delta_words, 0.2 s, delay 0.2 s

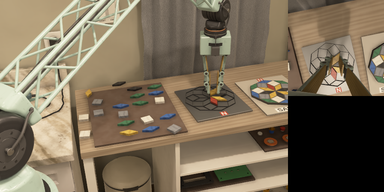R 253 750 1430, 0 100 0, 99 0 -12, 25. Camera 792, -3 48 88, 100 6 0

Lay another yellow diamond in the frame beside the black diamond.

R right 0 open 15
